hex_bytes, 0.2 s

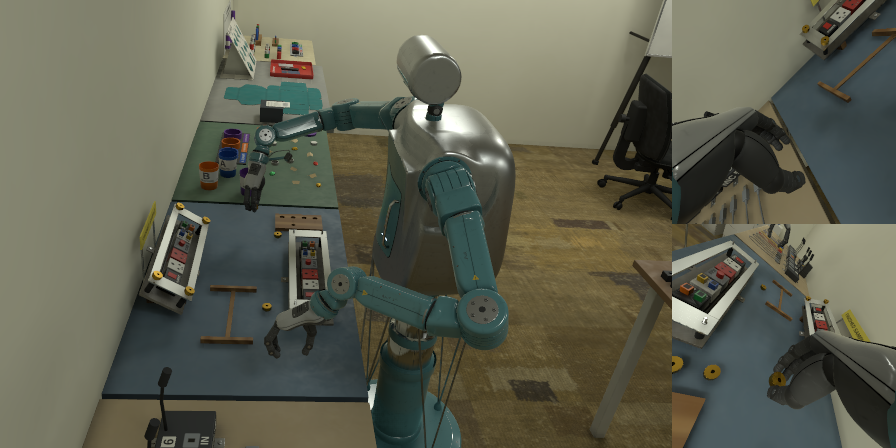R -181 917 1714, -1 100 0, -29 0 -96, 18, tips 16 30 125, 24 64 126, 7 62 126. L -17 900 1023, 0 100 0, 100 0 7, 46, tips 15 -16 124, 21 -77 126, 4 -78 125. Base. Camera 1023, 4 49 87, 100 -9 0

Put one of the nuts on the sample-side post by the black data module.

ABE89C7F97FB80651AF648008008008008008007F77FF7F4800800800800800800838800800800800800800800800800800800800
